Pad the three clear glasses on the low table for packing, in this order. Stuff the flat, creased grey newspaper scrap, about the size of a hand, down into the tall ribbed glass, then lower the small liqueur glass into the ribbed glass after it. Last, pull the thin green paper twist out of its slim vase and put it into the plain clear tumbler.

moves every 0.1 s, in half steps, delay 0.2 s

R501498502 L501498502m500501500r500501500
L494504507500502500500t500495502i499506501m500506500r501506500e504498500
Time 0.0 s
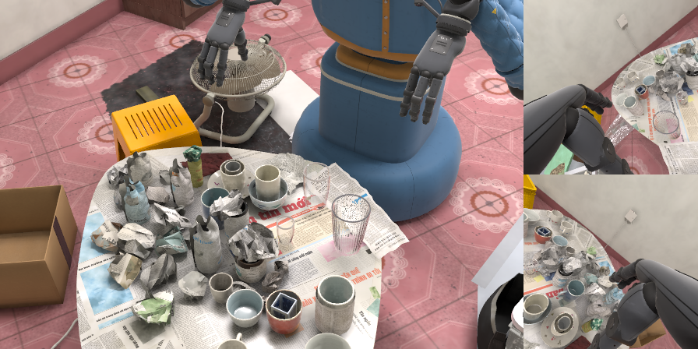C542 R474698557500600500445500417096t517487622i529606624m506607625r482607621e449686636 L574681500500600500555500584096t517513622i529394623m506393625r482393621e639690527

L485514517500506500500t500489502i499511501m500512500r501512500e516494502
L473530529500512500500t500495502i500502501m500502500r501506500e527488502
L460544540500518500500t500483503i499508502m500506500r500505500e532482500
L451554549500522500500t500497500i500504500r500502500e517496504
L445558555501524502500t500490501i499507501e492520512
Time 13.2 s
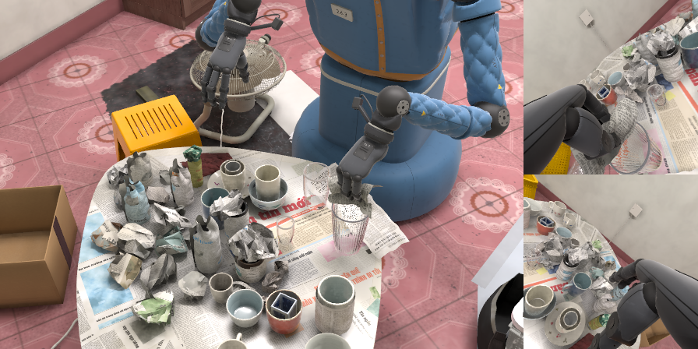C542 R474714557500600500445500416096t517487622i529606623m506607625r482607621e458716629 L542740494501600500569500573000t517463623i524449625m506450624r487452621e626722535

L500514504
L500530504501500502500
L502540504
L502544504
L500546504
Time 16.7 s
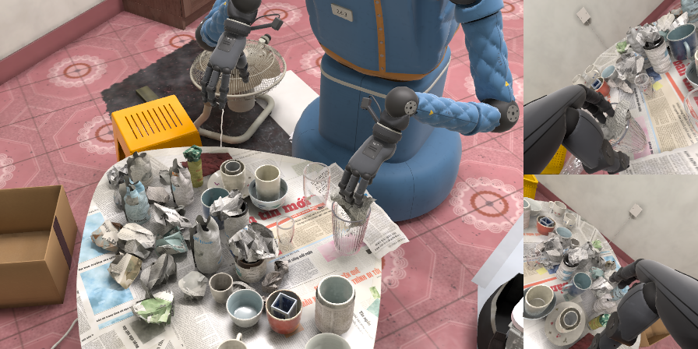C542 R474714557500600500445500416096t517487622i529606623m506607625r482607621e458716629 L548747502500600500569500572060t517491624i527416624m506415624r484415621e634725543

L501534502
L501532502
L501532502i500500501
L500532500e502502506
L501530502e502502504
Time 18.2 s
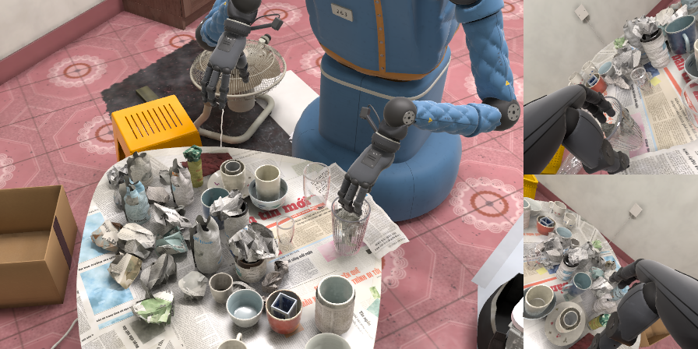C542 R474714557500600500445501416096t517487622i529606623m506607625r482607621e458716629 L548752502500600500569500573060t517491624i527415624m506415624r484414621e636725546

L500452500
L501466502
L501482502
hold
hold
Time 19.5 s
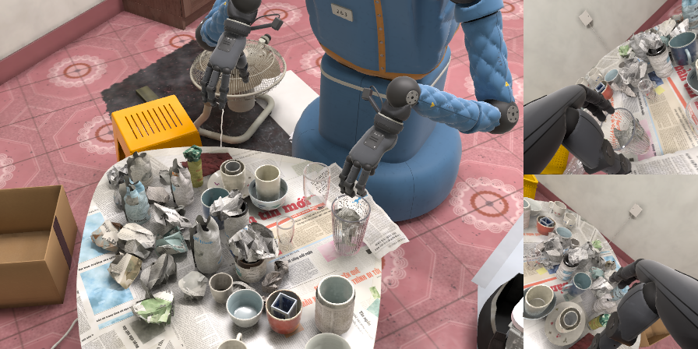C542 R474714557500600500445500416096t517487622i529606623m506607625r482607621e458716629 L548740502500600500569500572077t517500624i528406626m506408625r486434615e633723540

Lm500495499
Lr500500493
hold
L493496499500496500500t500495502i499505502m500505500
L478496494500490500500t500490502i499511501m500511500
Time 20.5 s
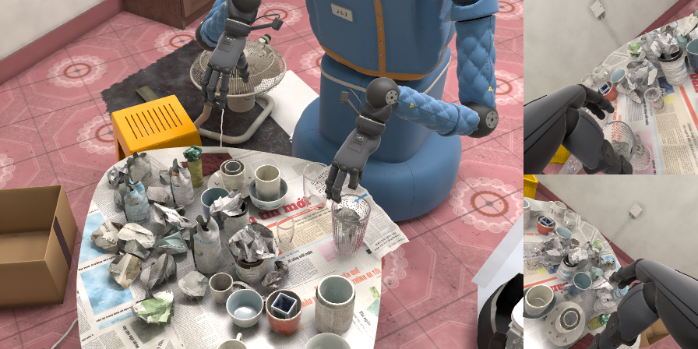C542 R474714557500600500445500416096t517487622i529606623m506607625r482607621e458716629 L537740499500600500556500583075t517499624i528409625m506408625r487460567e622726540

L437500483498464501500t500490500i499510500m500512500e420484485
L442500485500464500500t500490500i499511500m500512500e433470469
L446500485500462500500t500491500i499512500m500512500e434466471
L448502485498462501500t500491500i499512500m500511500e428472489
L448508485498464501500t500490500i499507500m500506500
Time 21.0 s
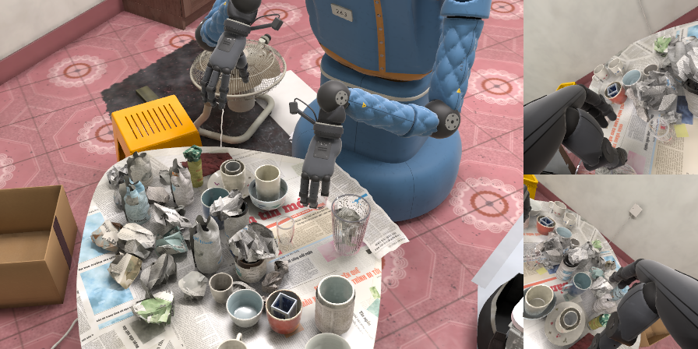C542 R474714557500600500445500416096t517487622i529606623m506607625r482607621e458716629 L519742494500600501524499597041t517483624i526426625m506427625r487460567e598723537

L454520489498464501500t500499499i500503499m500502499
L464532491498464501500t501493498i500505498m500505498r500500498
L478540494500466500500t500496500i500501500m500501500r500500499e457478505
L490544498500470500500t500496500i500502500m500501500e472478494
L497540499498476501500t500492498i500504499m500502499r500500498e481486497
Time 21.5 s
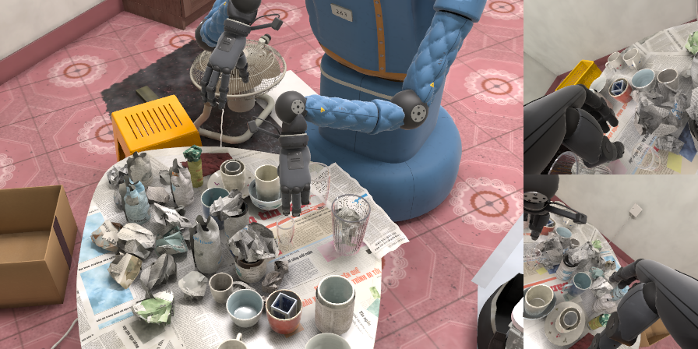C542 R474714557500600500445500416096t517487622i529606623m506607625r482607621e458716629 L506748491500600500488500599021t517474623i525437624m506437624r487460566e579717538

L498528501498484501500t500501500i500499500m500499500r500500501e487490499
L503514501500490500500t500496499i500501500m500501500r500499500e490492498
L503502501t500502501i500497501m500498501r500500502
Lt500499500i500501500m500501500r500500501
Lt500502501i500498501m500499501
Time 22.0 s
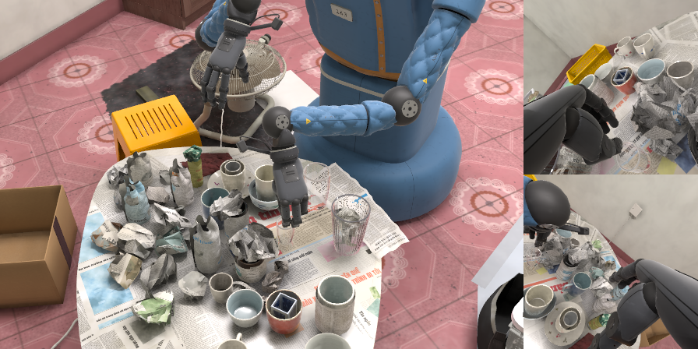C542 R474714557500600500445500416096t517487622i529606623m506607625r482607621e458716629 L505757490501600499471501596015t517469623i525438624m506437624r487459566e574713537

L503498501
Li500499500
hold
L504498498
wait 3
L503508507501500502500t500498500m500501500e503500497
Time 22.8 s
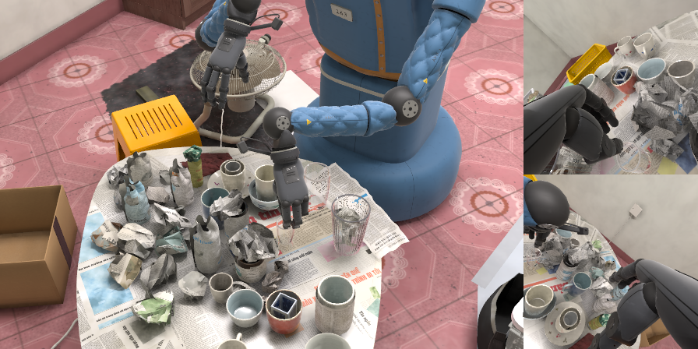C542 R474714557500600500445500416096t517487622i529606623m506607625r482607621e458716629 L506757490501600500471501596018t517470623i525436625m506436625r487460567e574713537

L503518512t500494499i500502500m500503499r500500499e508500492
L503524507t500499500i500501500m500501500r500500499e503500497
L502524504t500496499i500502499m500503499e500500504
L503520501t500501500i500501500m500500501r500500501
L500516500t500498500i500501500m500501500r500500501
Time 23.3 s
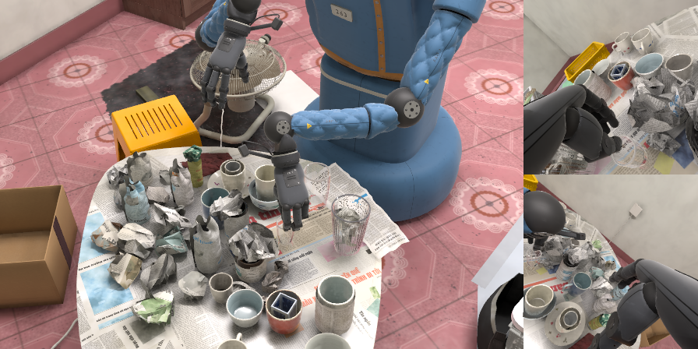C542 R474714557500600500445500416096t517487622i529606623m506607625r482607621e458716629 L506762491500600500471500596013t517467623i525437624m506438624r487460566e576713536

L501514502t501495499i500503500m500502499r500500498
L501512502t500501501i500500501m500499500r500501500e498496496
L501512502i500499500m500499500r500500501e500492494
L502512499r500500501e498494494
L503508501e497496499
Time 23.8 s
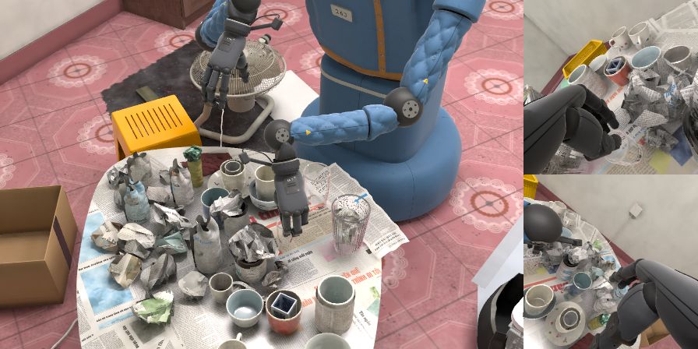C542 R474714557500600500445501416096t517487622i529606623m506607625r482607621e458716629 L506767491500600500471500596010t517465623i525439625m506439624r487460566e575714537

L503504501t500501500
L503500501
hold
hold
Lt500494500i500504500m500505500
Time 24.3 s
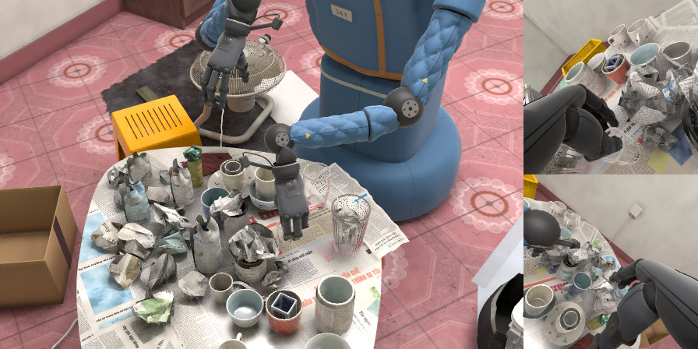C542 R474714557500600500445500416096t517487622i529606623m506607625r482607621e458716629 L506769491500600500471500596013t517468624i525438624m506439624r487460567e575713536

hold
Lt500494500i500504500m500505500
Lt500494500i500504500m500505500
Lt500495500i500504500m500505500
Li500504500m500505500
Lt500498499i500502500m500501499
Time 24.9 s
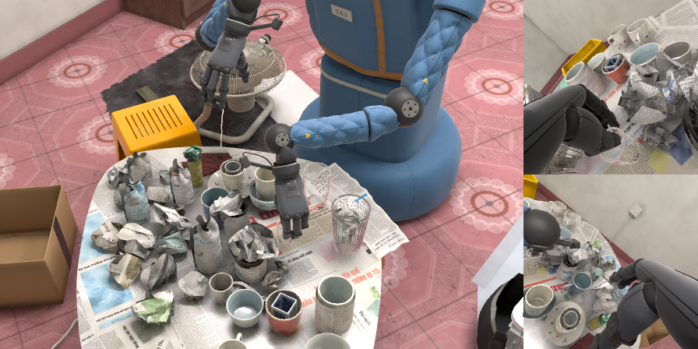C542 R474714557500600500445500416096t517487622i529606623m506607625r482607621e458716629 L506769491500600500471500596001t517461624i524443624m506444625r487460567e575713536

Lt501493497i500501499m500502498
Lt501489496i500503498m500503497r500500497
Lt501489496m500504498
Li500505498r500500497
Lt501491497r500500497
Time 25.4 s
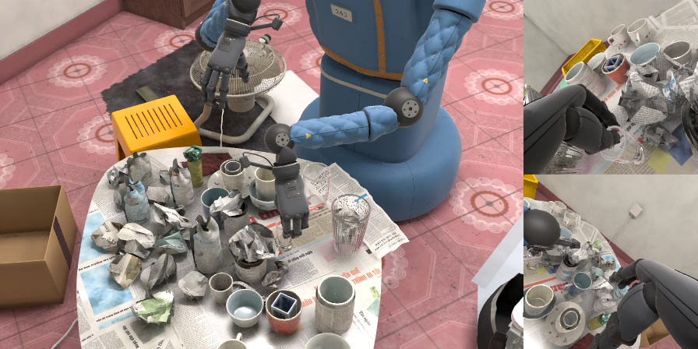C542 R474714557500600500445501416096t517487622i529606623m506607625r482607621e458716629 L506769491500600500471500596000t517459623i524444624m506446624r487460566e575713536

L500496500r500500497
L500494500r500500497
L501494502
Lr500499497
hold
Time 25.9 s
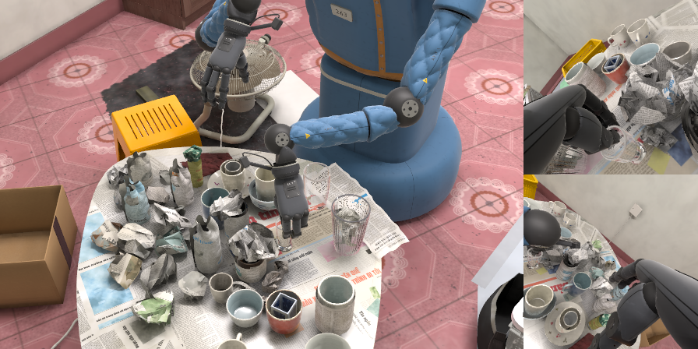C542 R474714557500600500445500416096t517487622i529606623m506607625r482607621e458716629 L506769491500600500471500596000t517458623i524444624m506446624r487460561e575713536

hold
L501480502t502486495i499507498m500507497r500499499
L501462502500502500500t503480492i499510496m500509495
L502440499498510501500m500509495r500499499
L502424499496516502500i499511496r500499499
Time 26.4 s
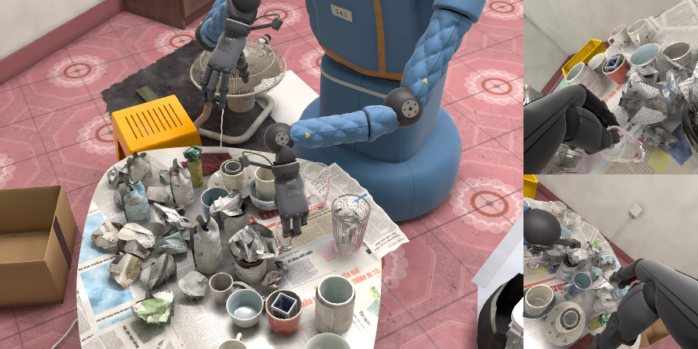C542 R474714557500600500445501416096t517487622i529606623m506607625r482607621e458716629 L506768492500600500471500596000t517458623i524444624m506447624r487459558e575713536

L501410502496524502500m500509496
L503404501496528500500e524482464
L507402501496530500500e523476462
L510404502496530500500e525478466
L523416503494530500500e536486468
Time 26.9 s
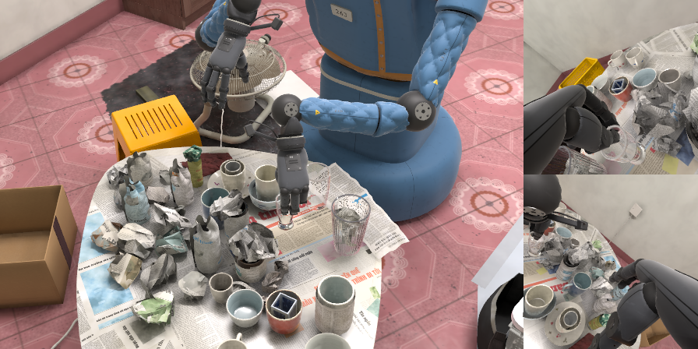C542 R474714557501600500445501416096t517487622i529606623m506607625r482607621e458716629 L506747491499600497489503599000t517458623i524445624m506447624r486457557e582711529

L541438505494532500500e556494468
L562464504496532500500
L580486506496532500500
L592496507496530502500
L594498508496528502500
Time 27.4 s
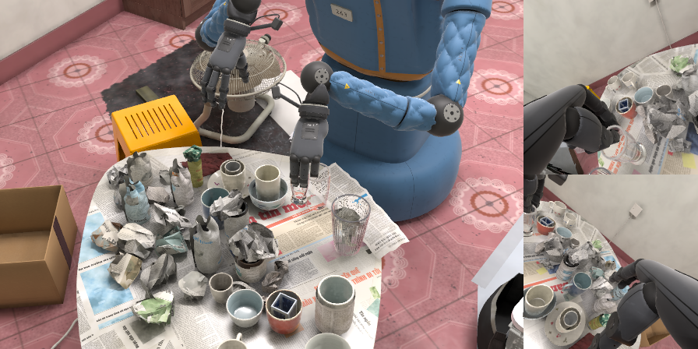C542 R474714557501600500445501416096t517487622i529606623m506607625r482607621e458716629 L515728492497600491519509598000t517458623i524445624m506447624r486457557e596708520

L584502509496526500500e614490498
L570504506496520500500e596482501
L546504502498514501500
L527504502500510500500
L513502501
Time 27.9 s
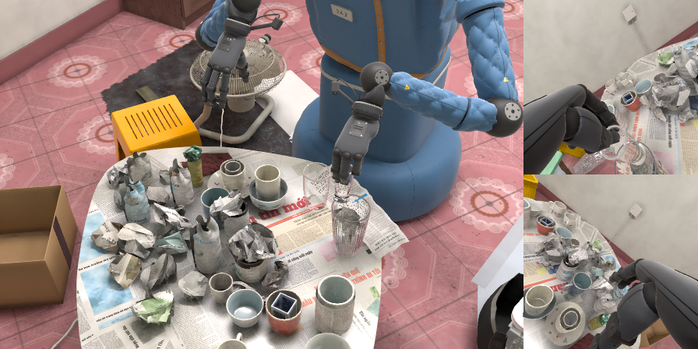C542 R474714557501600500445500416096t517487622i529606623m506607625r482607621e458716629 L538729494493599488543514589000t517458623i524445624m506447624r486457557e628707519

hold
hold
hold
L499514503
L499532503
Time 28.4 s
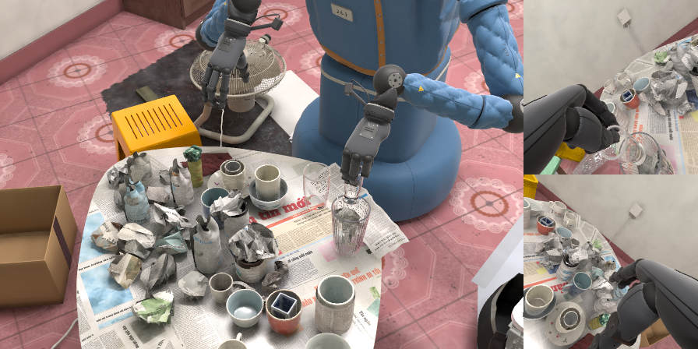C542 R474714557500600500445501416096t517487622i529606623m506607625r482607621e458716629 L542730494493599488547514587000t517458623i524445624m506447624r486457557e634706520

L499550503
L501560502497500499500
L499564503
L499560503e502516514
L501552502e502512510
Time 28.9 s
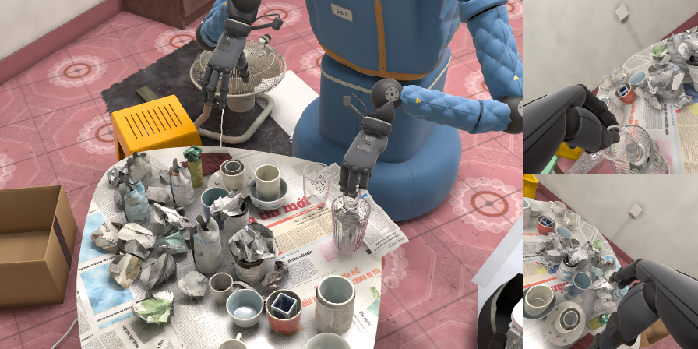C542 R474714557500600500445500416096t517487622i529606623m506607625r482607621e458716629 L542742494494599487547514587000t517458623i524445624m506447624r486457557e635711525

L503544501
L500534500
L501528502
L501522502
L501516502t501485495i499508497m500506497
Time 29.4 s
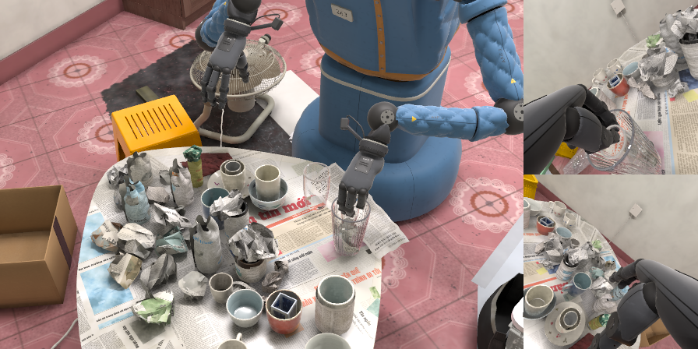C542 R474714557500600500445500416096t517487622i529606623m506607625r482607621e458716629 L541755494493599487547514587000t517458623i524445624m506447624r486457557e636713527

L501510502t500495498i500503499m500502499
Lt500501500i500499500m500499500
Lt500502500i500499500m500499500
Lt500502500i500498500m500499500
Lt500502500i500498500m500498500
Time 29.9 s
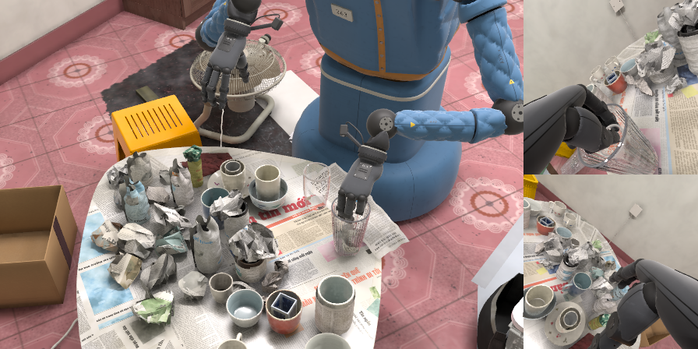C542 R474714557500600500445500416096t517487622i529606623m506607625r482607621e458716629 L541759494493599487547514587000t517459623i524443625m506446625r486457557e636714528

L501498502t500503500i500497500m500497500
hold
Lt500503500i500500499r500500501
Li500502500m500499500r500501505
hold
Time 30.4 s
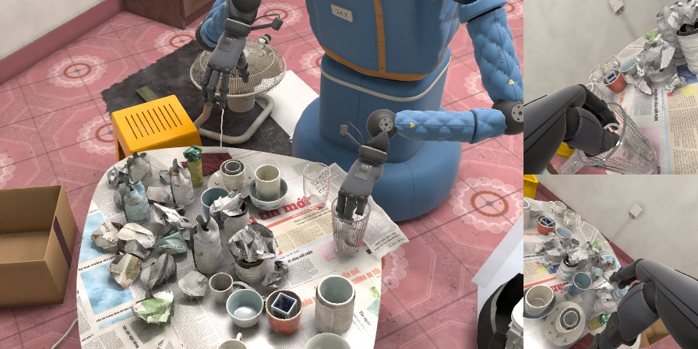C542 R474714557500600500445501416096t517487622i529606623m506607625r482607621e458716629 L542759494494599487547514587004t517462624i525440625m506443625r486457557e636715529

Lt500501500r500501505
Lr500501505
hold
Lr500501503
hold
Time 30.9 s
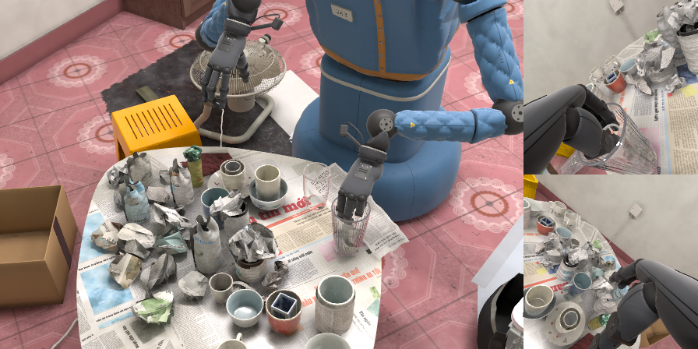C542 R474714557500600500445500416096t517487622i529606623m506607625r482607621e458716629 L542759494493599487547514587006t516464624i524442625m506442625r487459563e636714529

Rr500499500
Rr502480501
Rr504448488
Rr505438458
Rr503458448
Rr500485461
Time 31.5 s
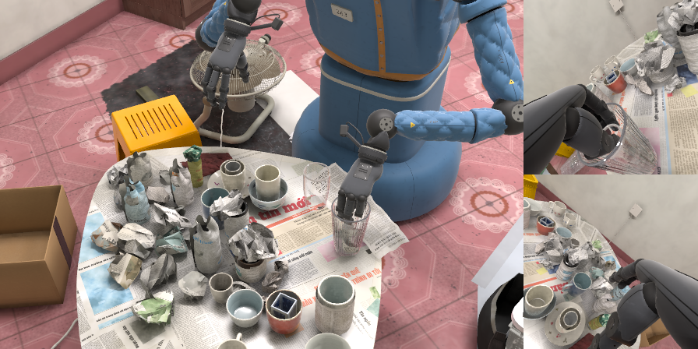C542 R474714557500600500445500416096t517487622i529606623m506607625r484582621e458716629 L542759494493599487547514587006t516465624i524442625m506442625r487460566e636714529

hold
Rr500500494
Rt500503501i500498501m500497500 L500494500
R494502500500494500500t500508502i499492501m500492500r500500499 L500482500
R485506500500488500500t500512502i499489501m500488500 L501468502t500503500i500497500m500497500
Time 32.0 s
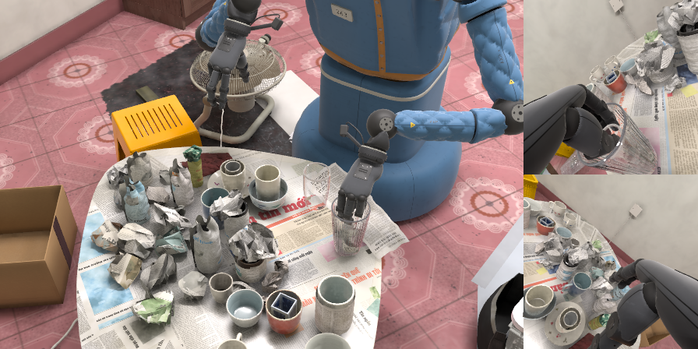C542 R474714557500600500445500416096t517487622i529606623m506607625r487540568e458716629 L542759494493599487547514587006t516465624i524442625m506442625r487460566e636714529

R474512500500482500500t500511501i499488500m500488500 L501454502t500508500i501492500m500492500
R467518499498474501500t500511500i499489500m500488500 L500442500502500499500t500513500i501487500m500487500
R464522497500470500500t500509500i499488500m500488500 L500428500t500517500i502484500m500484500e492478475
R462522498500468500500t500510500i500495500m500494500 L504420500500500500500t500516500i501484500m500484500r500500501e496474474
R462520498498466501500t500504500i500495500m500495500 L519418494e507470475
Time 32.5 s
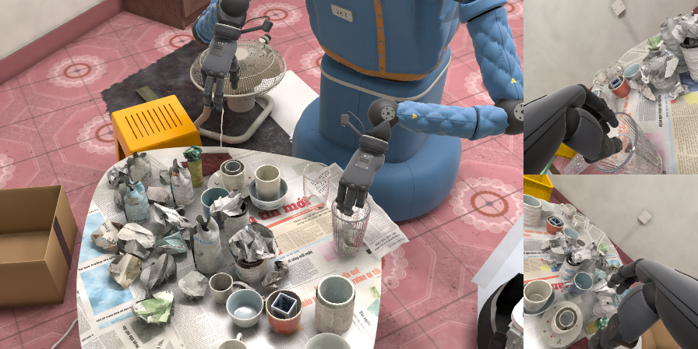C542 R469717556500600500458500409073t517501624i528591625m506592625r487540567e454715636 L541750494494599488547514587021t516471624i525435625m506435625r487460566e635712526

R464520497498466501500t500503500m500497500 L533424491m500495500
R469518498499466498500t500502500 L543440489
R470516500499466498500t500501500 L547460487
R471514499498466501500t500509499i500495499m500495499r500501498 L539476490
R473514498498466501500t500499500i500499500m500499500r500501500 L526486494
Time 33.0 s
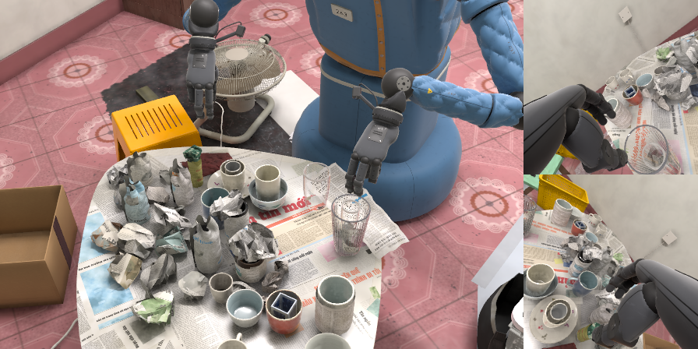C542 R459724555500600501489501401056t517510624i527582625m506583625r487540567e449711647 L548730492493599488547514587052t516487624i527419625m506419625r487460567e640704520

R473516498500466500500t500506500i500497500m500497500r500500499 L512492497
R475518497500466500500t500497500i500503500m500502500r500500501
R478522500498466501500i500502500m500502500
R481526501498466501500
R485528500500466500500
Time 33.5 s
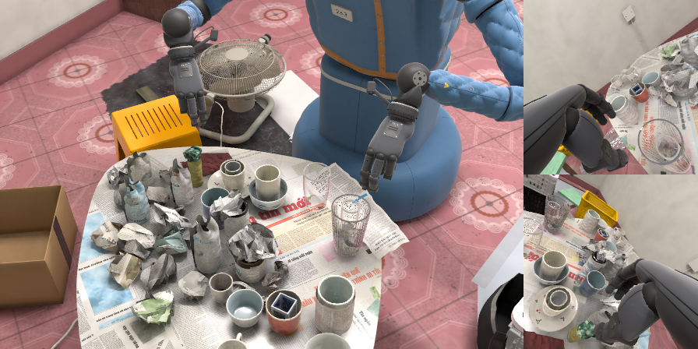C542 R451729554500600500523500403049t517515624i527580625m506580624r487541566e446707649 L554727490493599488547514587052t516487624i527419625m506419625r487460567e646700520

R488532498500466500500
R492538501500466500500
R494538500499468503500
R498534501499470503500
R501528502500476500500
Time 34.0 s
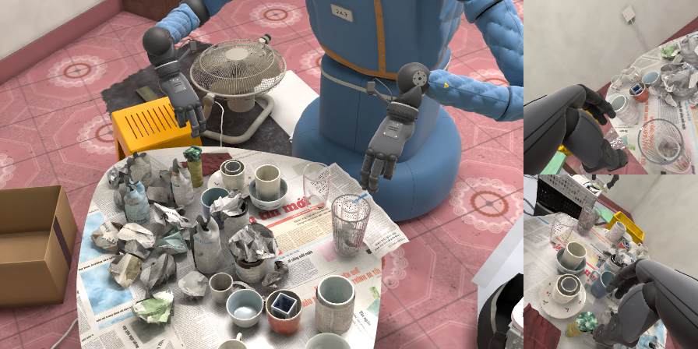C542 R447739554501600500553500415054t517511624i527582625m506582624r487541567e445707646 L554727490494599488547514587052t516487624i527419625m506419625r487460567e646700520

R501518502500482500500
R503510501500488500500
R503504501
hold
hold
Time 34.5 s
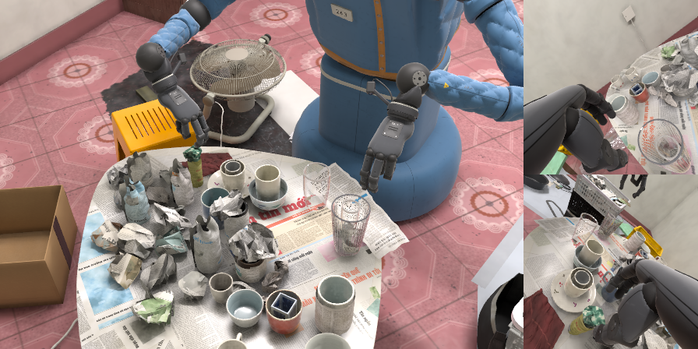C542 R446746554500600500570500429054t517511624i527582625m506582624r487541567e446707642 L554727490494599488547514587052t516487624i527419625m506419625r487460567e646700520

hold
hold
hold
R499494503
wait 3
R504512500
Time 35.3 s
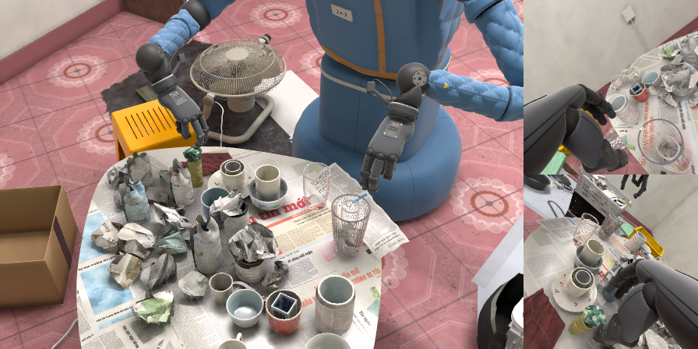C542 R446746554500600500570500429054t517511624i527582625m506582624r487541567e446707642 L554727490494599488547514587052t516487624i527419625m506419625r487460567e646700520

R506530500501500502500
R504540500
R503540501
R501536502
R501526502
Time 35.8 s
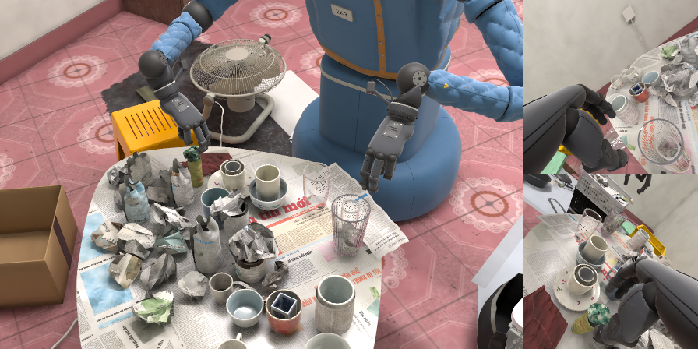C542 R447752554500600500570501429054t517511624i527582625m506582624r487541567e448709642 L554727490494599488547514587052t516487624i527419625m506419625r487460567e646700520

R501512502
hold
hold
Rt500503500i500497500m500497500
Rt500505500i500495500m500495500
Rt500505500
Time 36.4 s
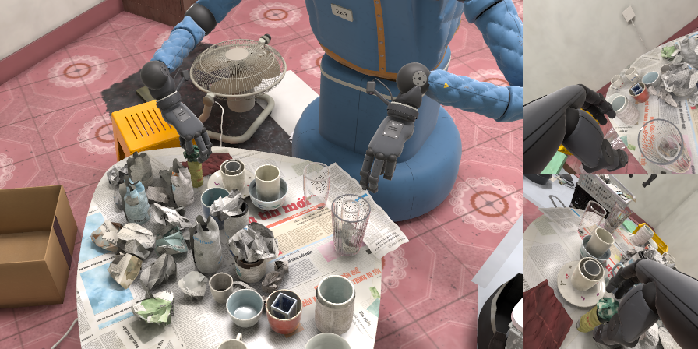C542 R447759554500600500570501429054t517511624i527582625m506582624r487541567e449711642 L554727490494599488547514587052t516487624i527419625m506419625r487460567e646700520

Rt500505500i500495500m500495500
Rt500504500i500495500m500495500
Rt500504500i500495500m500495500
Rt500504500i500495500m500495500
Rt500504500i500495500m500495500
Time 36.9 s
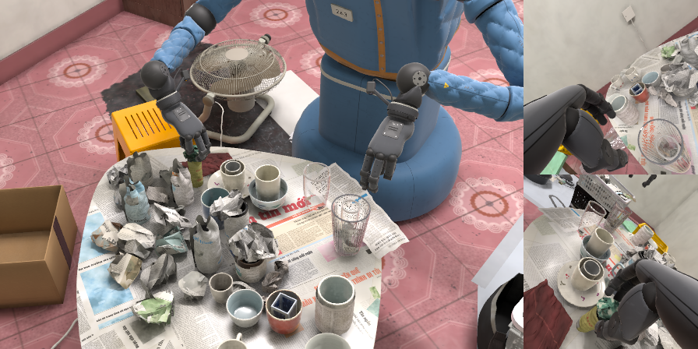C542 R447759554500600500570501429039t517518624i526574625m506574624r487541567e449711642 L554727490494599488547514587052t516487624i527419625m506419625r487460567e646700520

Rt500504500i500495500m500495500
Rt499500500i500495500m500500501
Ri500495500m500501500
Rt500503500i500499500m500498500
Rt501508499i500499500m500496499r500500499
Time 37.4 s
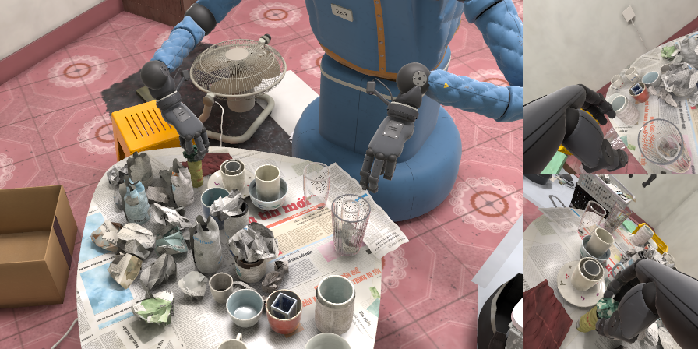C542 R447759554499600500570501429032t517520624i525567625m506570625r487541567e449711642 L554727490494599488547514587052t516487624i527419625m506419625r487460567e646700520

Rt501511498i500499499m500495498r500500497
Rt501509498i500497499
R501496502t501509499i500495499m500495499r500500497
R501480502t501509499m500494499r500500497
R500462500r500500497
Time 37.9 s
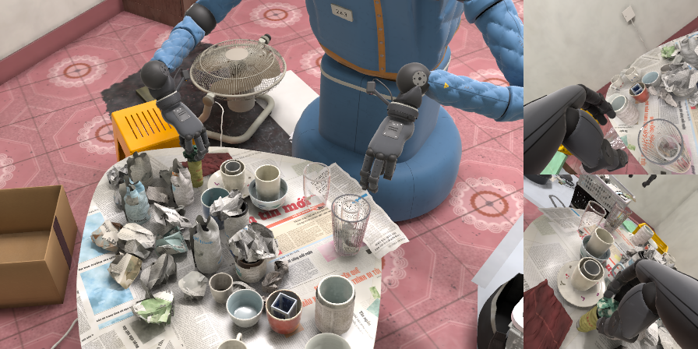C542 R447759554499600500570501429029t517523624i525568625m506569624r487541564e449711642 L554727490494599488547514587052t516487624i527419625m506419625r487460567e646700520

R500442500
R503428501t501510498r500500497
R503416501
R501410502
R506406500r500501498
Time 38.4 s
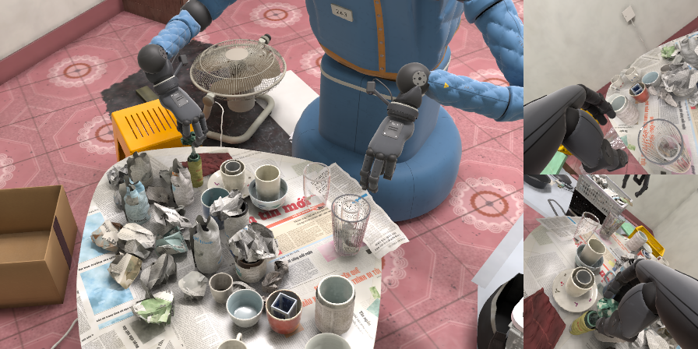C542 R447745554499600500570501429029t517522624i525567625m506569625r487541560e446708642 L554727490494599488547514587052t516487624i527419625m506419625r487460567e646700520

R518412497
R551440487
R583470476499502498500r500501499
R599490472
R601496473500502500500
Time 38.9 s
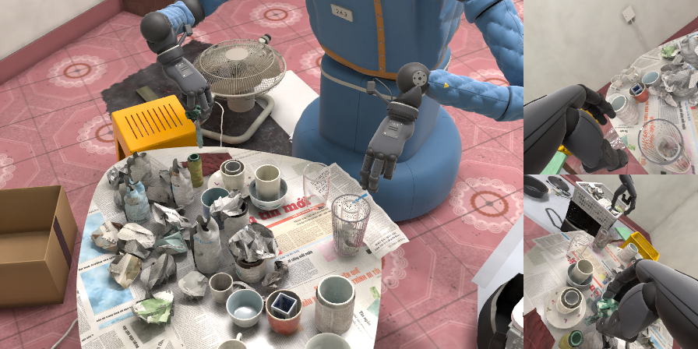C542 R458724551500600500570500428029t517522624i525567625m506569625r487542557e444703637 L554727490494599488547514587052t516487624i527419625m506419625r487460567e646700520

R601498473
R601496473499502498500
R601496473
R601498473
R600498474
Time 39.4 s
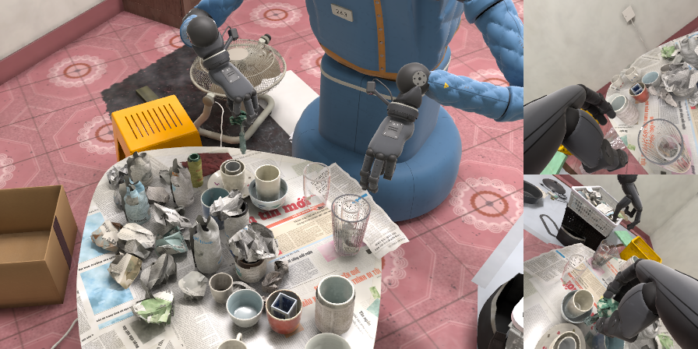C542 R483724544500600500568500427029t517522624i525567625m506569625r486543557e450708628 L554727490494599488547514587052t516487624i527419625m506419625r487460567e646700520

R600498474498502501500
R599498472
R597500473499502498500
R588504477
R575506482
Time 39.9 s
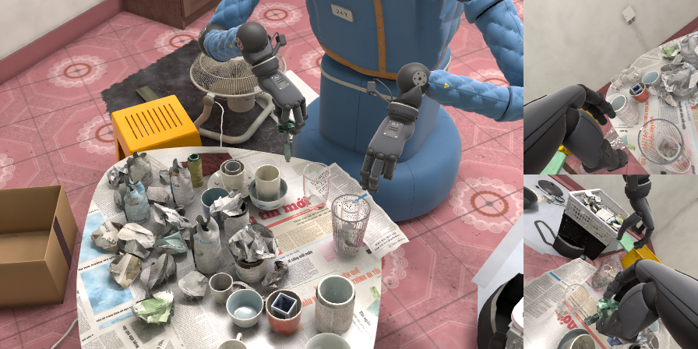C542 R511724536500600500567500426029t517522624i525567625m506569625r486543557e461711613 L554727490494599488547514587052t516487624i527419625m506419625r487460567e646700520

R553506487t500511498i500495499m500494498
R532506493
R514504498498502501500
hold
hold
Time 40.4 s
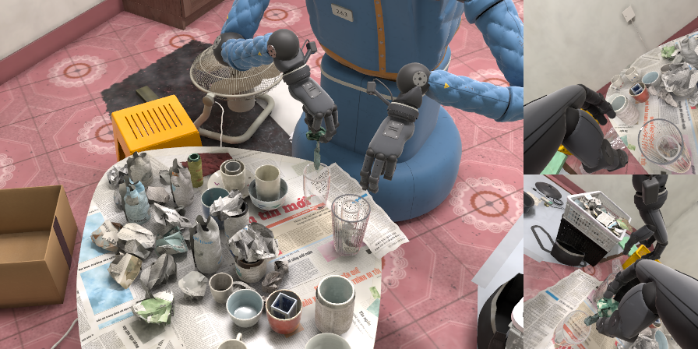C542 R527727531500600500567500426029t517522624i525567625m506569625r486543557e472713605 L554727490493599488547514587052t516487624i527419625m506419625r487460567e646700520

hold
hold
R497514503
R494532507502500499500
R496554506
R499568503
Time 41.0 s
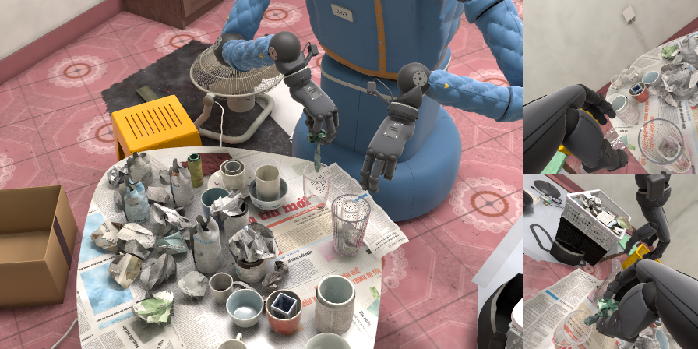C542 R526730532500600500566500425029t517522624i525567625m506569625r486543557e472714606 L554727490493599488547514587052t516487624i527419625m506419625r487460567e646700520

R501576502
R499572503
R499556503
R501540502
R501528502
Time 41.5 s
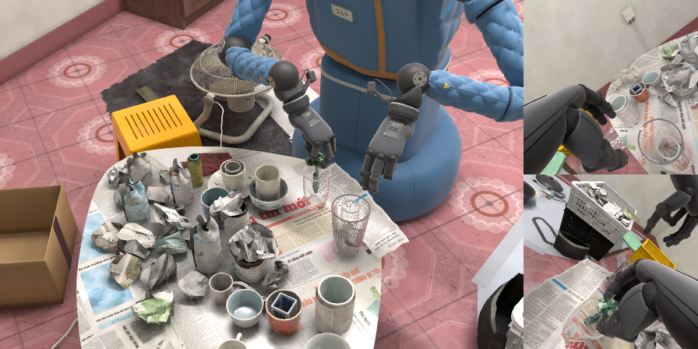C542 R526749532500600501567501425029t517522624i525567625m506569625r486543557e474720613 L554727490494599488547514587052t516487624i527419625m506419625r487460567e646700520

R501520502t501509499i500496499m500495499
R501510502t500503500i500499500m500498500
Rt500499500i500501500m500501500
Rt500499500i500502500m500501500
Rt500498500i500502500m500502500
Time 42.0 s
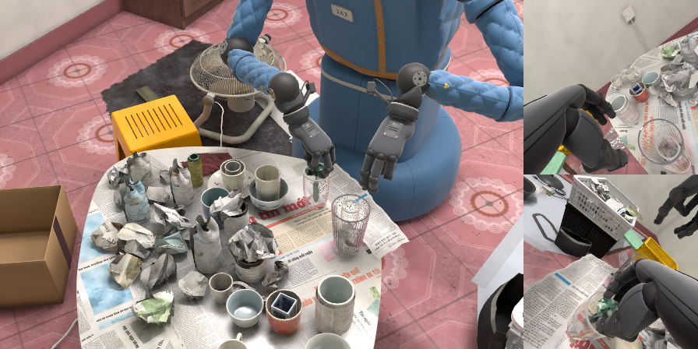C542 R526756532500600501567500425030t517521624i525567625m506569625r486543557e475722616 L554727490493599488547514587052t516487624i527419625m506419625r487460567e646700520

Rt500498500i500503500m500503500
Rt500495500i501507500m500505500r500499501
Rt500498499m500504499r500499505
Ri500503499r500499505
Rt500501500i500501500r500499505
Rt500501500r500499505
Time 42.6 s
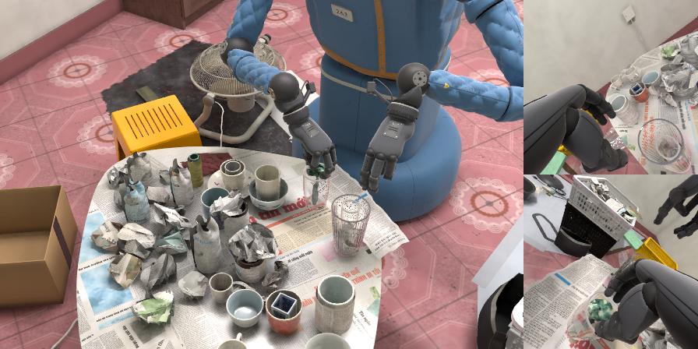C542 R526755532500600501567500425041t517517624i526575625m506575625r487541560e475722616 L554727490493599488547514587052t516487624i527419625m506419625r487460567e646700520

Rr500499504
Ri500499500r500500503
hold
Rr500500501
R499494503
